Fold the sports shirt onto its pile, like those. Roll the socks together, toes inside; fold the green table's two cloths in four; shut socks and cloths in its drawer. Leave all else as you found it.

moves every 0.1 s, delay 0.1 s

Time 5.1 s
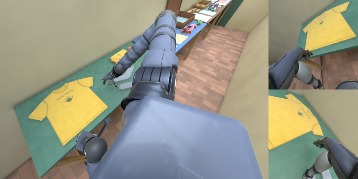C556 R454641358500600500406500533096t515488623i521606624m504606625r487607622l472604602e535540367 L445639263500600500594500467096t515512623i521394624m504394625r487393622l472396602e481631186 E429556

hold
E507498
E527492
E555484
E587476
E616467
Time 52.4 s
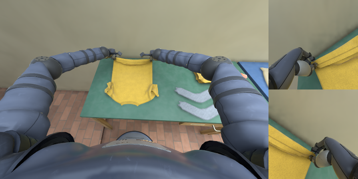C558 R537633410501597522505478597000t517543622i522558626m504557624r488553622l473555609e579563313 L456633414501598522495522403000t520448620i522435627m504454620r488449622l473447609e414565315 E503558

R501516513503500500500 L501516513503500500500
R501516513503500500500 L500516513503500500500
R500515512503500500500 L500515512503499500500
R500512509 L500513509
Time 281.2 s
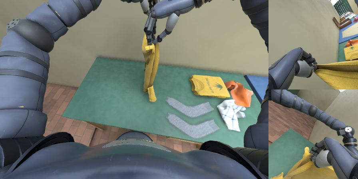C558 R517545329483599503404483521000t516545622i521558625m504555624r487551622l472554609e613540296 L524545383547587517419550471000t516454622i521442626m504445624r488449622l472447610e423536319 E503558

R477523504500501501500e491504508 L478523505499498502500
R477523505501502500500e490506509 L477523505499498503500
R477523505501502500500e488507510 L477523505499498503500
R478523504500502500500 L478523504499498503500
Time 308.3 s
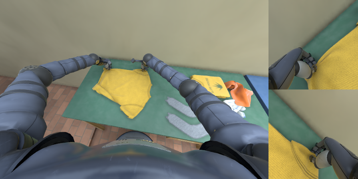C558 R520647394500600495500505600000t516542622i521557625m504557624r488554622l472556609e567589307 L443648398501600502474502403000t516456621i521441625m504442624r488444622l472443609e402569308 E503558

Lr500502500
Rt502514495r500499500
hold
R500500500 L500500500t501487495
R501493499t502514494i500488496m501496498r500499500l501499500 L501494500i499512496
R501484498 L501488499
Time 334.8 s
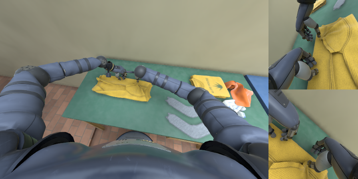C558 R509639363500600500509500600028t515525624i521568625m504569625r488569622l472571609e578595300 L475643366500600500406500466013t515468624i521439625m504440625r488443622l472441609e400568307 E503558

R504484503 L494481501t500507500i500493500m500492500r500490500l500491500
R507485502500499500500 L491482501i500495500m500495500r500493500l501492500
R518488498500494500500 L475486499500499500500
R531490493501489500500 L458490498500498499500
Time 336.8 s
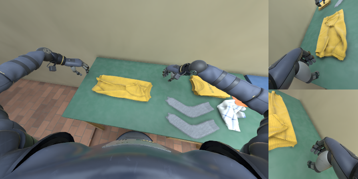C558 R559623352497600505451494587030t514524624i521569625m504569625r488570622l472572609e628573270 L406625364505600502409505458030t515476624i521431625m504431625r488430622l473429609e374560280 E503558

R494503497499503500500t501503500i500499500r500498500l500499500 L501499498500499500500t500501500r500499500l500499500
R482508493499509500500t501508499i500497500m500498500 L504497496500498500500
R474511489499514500500t501501500i499500500m500500501r500497500l500497500 L506496495500498500500i500499500m500499500
R471511488499517500500t501507499i500496500m500498500l500498500 L506495494500498500500l500499500
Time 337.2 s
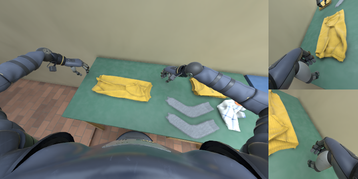C558 R554625350498600504459495591024t515529624i521568625m504569625r488568622l472571609e626575272 L407624363505600502410505457030t515476624i521431625m504431625r488430622l473428609e373559279 E503558

R471511489499517500500t500499500i500497500m500497500r500498500l500497500 L506495494500498500500t500501500r500499500
R471511489499516499500t500503499i500498499m500498499e478520517 L506495494500497500500
R472511489499516499500t500508498i500496499m500497499r500497500l500497500 L506495494i500499500m500499500r500499500l500499500
R472511489499517500500t499500500i500499500m500499500 L506495494500498499500
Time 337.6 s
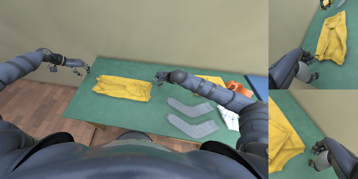C558 R542630345499600503482497598020t516531623i521565625m504566625r488566622l472568609e619584278 L409622361504600502412505453032t515477624i521430625m504430625r488429622l473427609e371558276 E503558

R471512488499517500500t500504500i500497500m500498500r500497500l500497500 L506495494500498499500t500501500i500499500m500499500r500499500l500499500
R471512488499516499500t500494502i500501501m500500501 L506495494500497500500l500499500
R477513491499512499500t500504500i500498500m500499500 L505496495
R486514495500506500500t500498501i500499500m500498500
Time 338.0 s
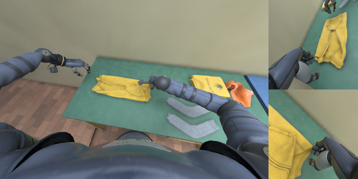C558 R530635340500600502506498600017t515532624i521563625m504565625r488563622l472565609e606594284 L412620358505600503413505450034t515477624i521429625m504429625r488428622l473426609e370557273 E503558

R493516498t500505498i500497499
R496516499t500497500i500500501
R496515499t500498501
R495515498e496504500
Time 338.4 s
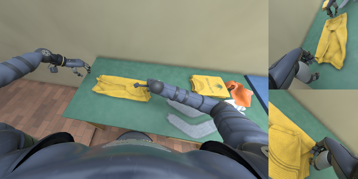C558 R527641339500600502509498600013t515534623i521562625m504563625r488563622l472565609e600599284 L412620358505600503413505450034t515478624i521429625m504429625r488428622l473426609e369556273 E503558

R495513499 Le500497501
R498507500i500500499
R500504500
R501503500
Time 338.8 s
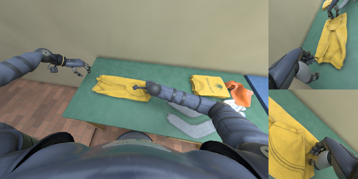C558 R525646339500600502509498600016t515532625i521562625m504563625r488563622l472565609e599600284 L412620358505600503413505450034t515478624i521429625m504429625r488428622l473426609e370555273 E503558

R501503500
R500504500
R502503502
R506502505500499500500
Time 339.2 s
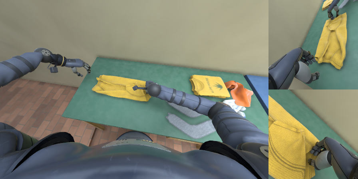C558 R525647339500600502509498600016t515532625i521562625m504563625r488563622l472565609e599601283 L412620358505600503413505450034t515478624i521429625m504429625r488428622l473426609e370556273 E503558

R510502508500498499500
R511502509500497499500
R512502509500498500500t499500499
R512502509500498500500
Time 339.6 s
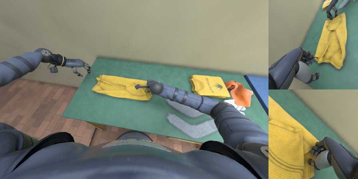C558 R529647342500600502506498600016t516531625i521562625m504563625r488563622l472565609e601599283 L412620358505600503413505450034t515478624i521429625m504429625r488428622l473426609e370556273 E503558

R512502509500498500500t498499499 L501500501
R511501509500498500500t498500500i500501500r500497500l500498500
R512501509500497500500t499505499i500499500m500499500r500495500l500496500
R514501510500497500500t501511497i500496499m500498499
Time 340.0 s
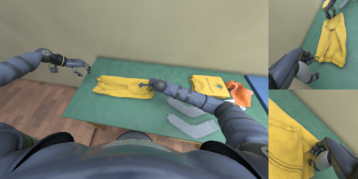C558 R533647346500600501503499600016t515531624i521563625m504563625r488562622l472564609e604597282 L413620358505600503413505450034t515478624i521429625m504429625r488428622l473426609e370556273 E503558

R516501511500497500500t501516495i500492498m500496499
R516501511500497500500t501511496i500494498m500497499 L500500499
R516500511501497500500t500504499i500498499m500499500l500499500
R516500511501497500500t499497502i500501501r500499500l500498500
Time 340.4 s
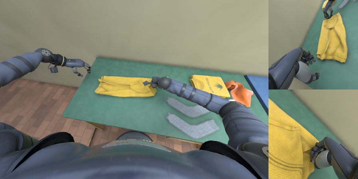C558 R539647350500600501498499600000t517545620i521556623m504559624r488558622l472561609e608594281 L412620358505600503413505450034t515478624i521429625m504429625r488428622l473426609e370556273 E503558

R515500511500497500500t499494503i500502501m500502501
R516500511500497500500t499494502i500502501m500501501e508490500
R517500509500498500500t499495502r500498500l501499500
R518500507500499500500i500502501
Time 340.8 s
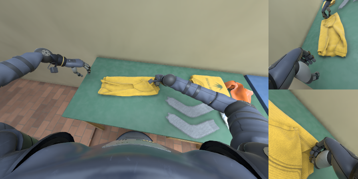C558 R546647355500600502494498600004t516540622i521558624m504560624r488557622l472559609e612591281 L412620358505600503413505450034t515478624i521429625m504429625r488428622l473426609e370556273 E503558

R514501504500499500500t499496502
R507501502l500499500
hold
Rr500499500l500499500
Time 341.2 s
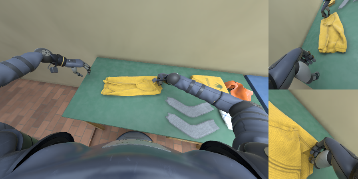C558 R551647357500600502493498600007t516538624i521560625m504560625r488556622l473558609e614588279 L412620358505600503413505450034t515478624i521429625m504429625r488428622l473426609e370556273 E503558

Rl500499500
hold
hold
L500500502
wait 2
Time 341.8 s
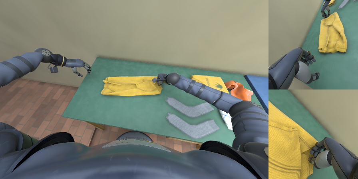C558 R551647357500600502493498600007t516538624i521560625m504560625r488555622l473557609e614588279 L412620358505600503413505450034t515478624i521429625m504429625r488428622l473426609e370556273 E503558

hold
R507502501
R515502503500499500500
R519502505
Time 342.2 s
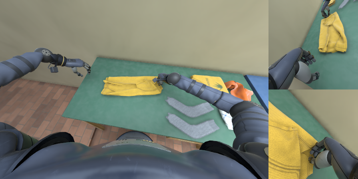C558 R553647357500600502493498600007t516537624i521560625m504560625r488555622l473557609e615588279 L412620358505600503413505450034t515478624i521429625m504429625r488428622l473426609e370556274 E503558

R519502505
R518502505500499500500
R518502505
R519502505500499500500
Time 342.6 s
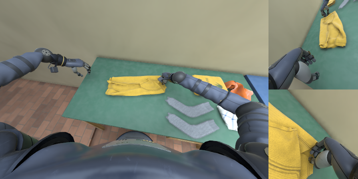C558 R560647360499600502491498600008t516537624i521560625m504560625r488555622l473557609e618586277 L412620358505600503413505450034t515478624i521429625m504429625r488428622l473426609e370556274 E503558

R518502505
R519502503
R519502502
R519502501
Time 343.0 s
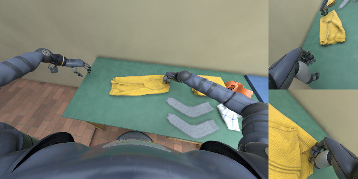C558 R568647361499600502490498600008t516537624i521560625m504560625r488555622l473557609e621584275 L412620358505600503413505450034t515478624i521429625m504429625r488428622l473426609e370556273 E503558

R519502501e507492495
R519502501
R519502501
R518502500 L501500500
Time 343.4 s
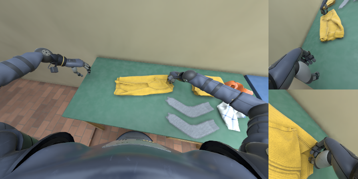C558 R576647362499600502490498600008t516537624i521560625m504560625r488555622l473557609e624581273 L412620358505600503413505450034t515478624i521429625m504429625r488428622l473426609e370556273 E503558

R519502500
R519503500
R517502499
R516502497500501499500
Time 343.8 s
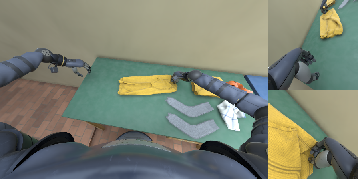C558 R583647362499600502490498600008t516537624i521560625m504560625r488555622l473557609e626579271 L413620358505600503413505450034t515478624i521429625m504429625r488428622l473426609e370556274 E503558

R517503497
R517502497500501500500
R517502497499502500500
R516503497
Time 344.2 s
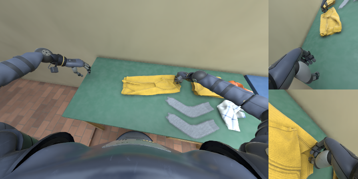C558 R590647361500600502492498600008t516537624i521560625m504560625r488555622l473557609e628577268 L413620358505600503413505450034t515478624i521429625m504429625r488428622l473426609e370556274 E503558

R515501498500501500500
R510495498t499496500i500501500m500501500r500503500l500502500
R504487498t499494500i500503500m500503500r500507500l500506500
R500481499t499491500i500507500m500507500r500508499l501508500
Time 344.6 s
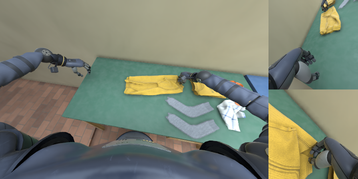C558 R595646360500600502493498600010t516535624i521560625m504560625r488556622l473558609e629575265 L412620358505600502413505450034t515478624i521429625m504429625r488428622l473426609e370556273 E503558

R499480499t500495500i500504500m500504500r500508500l500507500
R499480499t500493500i500507500m500507500r500510500l500508500
R500481497i500504500m500504500r500507500l499507500
R503481489500495500500t500495500i500504500m500504500r500505500l500507500
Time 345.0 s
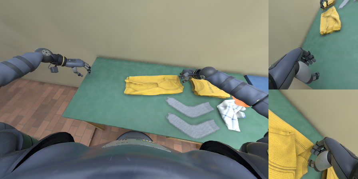C558 R595637360500600502493498600025t515527624i521567625m504567625r488567622l473567609e631572264 L412620358505600503413505450034t515478624i521429625m504429625r488428622l473426609e370556273 E503558

R505480481501490500500i500502500m500502500r500503500
R506479477501488501500
R506479476501488501500t500498500i500502500m500502500l500502500
R506479477501487501500r500501500
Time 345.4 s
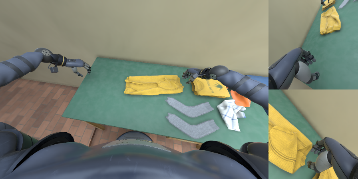C558 R597629352499600503480497598031t515524624i521570625m504570625r488571622l473573609e635565257 L412620358505600503413505450034t515478624i521429625m504429625r488428622l473426609e370556273 E503558

R506480477501487501500r500501500
R506480477501488500500
R506481478500489500500
R504488486500493501500
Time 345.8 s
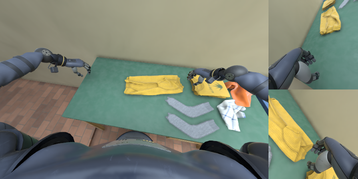C558 R599620342499600505462495593034t515522624i521571625m504571625r488572622l473574609e639557247 L412620358505600502413505450034t515478624i521429625m504429625r488428622l473426609e370556273 E503558

R501496495500497501500
hold
hold
hold
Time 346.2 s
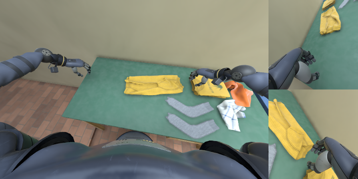C558 R600618340497600505458495591034t515522624i521571625m504571625r488572622l473574609e640554243 L412620358505600502413505450034t515478624i521429625m504429625r488428622l473426609e370556273 E503558

B500500503
B500500509
B500500518
B500500526
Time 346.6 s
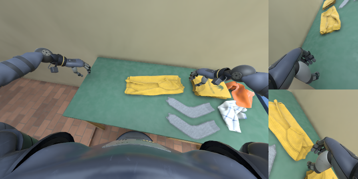C558 R600618340497600505458495591034t515522624i521571625m504571625r488572622l473574609e639554242 L412620358505600503413505450034t515478624i521429625m504429625r488428622l473426609e370556274 E503558

L498500499 B500500533
R499500500 B500500539
R499500500 B500500545
B500500551
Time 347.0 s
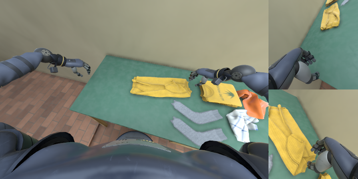C558 R600618340497600505458495591034t515522624i521571625m504571625r488572622l473574609e640554241 L412620358505600503413505450034t515478624i521429625m504429625r488428622l473426609e370556275 E503558

B500500557
B500500563
R499499500 B500500568
L499500499 B500500572
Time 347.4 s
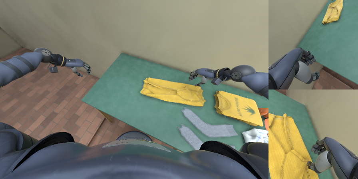C558 R600618340497600505458495591034t515522624i521571625m504571625r488572622l473574609e640555240 L412620358505600502413505450034t515478624i521429625m504429625r488428622l473426609e371556276 E503558

L499500499500499500500 B500500575
R500500500 B500500578
B500500581
R499500500 B500500584
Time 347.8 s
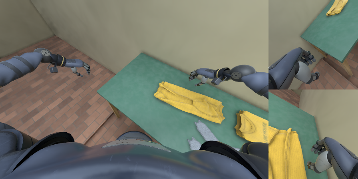C558 R600618340497600505458495591034t515522624i521571625m504571625r488572622l473574609e640555239 L412620358505600502414505450034t515478624i521429625m504429625r488428622l473426609e371556277 E503558

B500500585
B500500586
B500500586
B500500586
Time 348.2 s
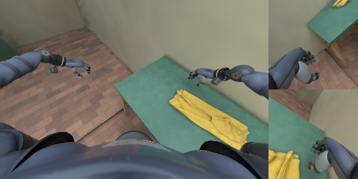C558 R599618340497600505458495591034t515522624i521571625m504571625r488572622l473574609e640555239 L412620358505600502414505450034t515478624i521429625m504429625r488428622l473426609e371556277 E503558

B500500584
B500500582
B500500580
B500500577
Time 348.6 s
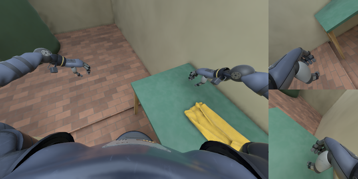C558 R599618340497600505458495591034t515522624i521571625m504571625r488572622l473574609e640555239 L412620358505600502414505450034t515478624i521429625m504429625r488428622l473426609e371556277 E503558

B500500573
B500500569
R501500500 B500500565
B500500559
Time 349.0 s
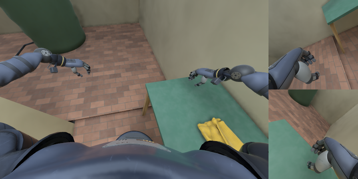C558 R599618340497600505458495591034t515522624i521571625m504571625r488572622l473574609e640555240 L412620358505600503414505450034t515478624i521429625m504429625r488428622l473426609e371556276 E503558

B500500553
R501500499 B500500547
L501500501 B500500541
B500500534
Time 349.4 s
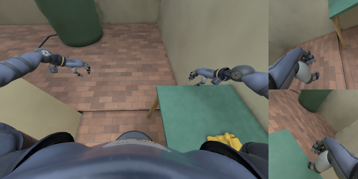C558 R600618340497600505458495591034t515522624i521571625m504571625r488572622l473574609e640555241 L412620358505600503414505450034t515478624i521429625m504429625r488428622l473426609e370556275 E503558

B500500527
B500500520
R501500499 L501499500500501500500 B500500513
L502499500
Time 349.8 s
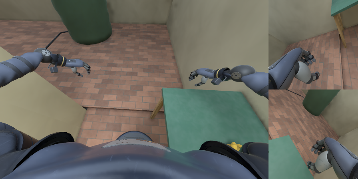C558 R600618340497600505458495591034t515522624i521571625m504571625r488572622l473574609e640555243 L412620358505600503414505450034t515478624i521429625m504429625r488428622l473426609e370556274 E503558

R501500499 B496500501
B488500500
B478500500
B468500499
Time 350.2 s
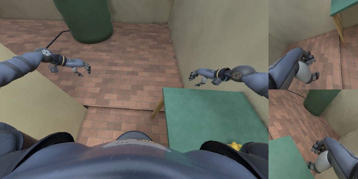C558 R600618339497600504458495591034t515522624i521571625m504571625r488572622l473574609e639554243 L412621358505600502413505450034t515478624i521429625m504429625r488428622l473426609e370556273 E503558

B459500499
B452500499
B445500499
B439500499
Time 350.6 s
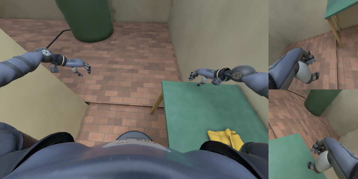C558 R600618340497600505458495591034t515522624i521571625m504571625r488572622l473574609e640554246 L412620358505600502413505450034t515478624i521429625m504429625r488428622l473426609e370556276 E503558

B435500499
B432500499
B430500499
B430500500
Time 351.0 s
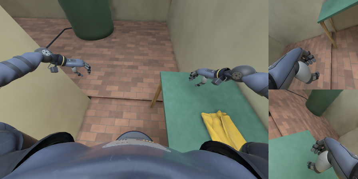C558 R600618340497600505458495591034t515522624i521571625m504571625r488572622l473574609e640554247 L412620358505600502413505450034t515478624i521429625m504429625r488428622l473426609e370556277 E503558

B431500500
B434500499
B437500499
B443500499
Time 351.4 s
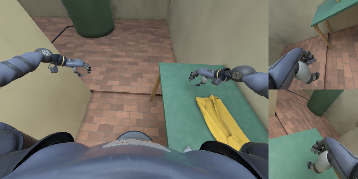C558 R600618340497600505458495591034t515522624i521571625m504571625r488572622l473574609e640554247 L412620358505600503413506450034t515478624i521429625m504429625r488428622l473426609e370556277 E503558

L500501501 B449500500
B457500500
B465500500
B474500499
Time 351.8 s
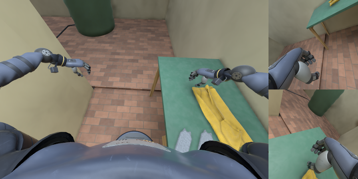C558 R600618340497600505458494591034t515522624i521571625m504571625r488572622l473574609e640554246 L412620359505600503413506450034t515478624i521429625m504429625r488428622l473426609e370556276 E503558

B484500500
B493500500
B499500497
B501500491
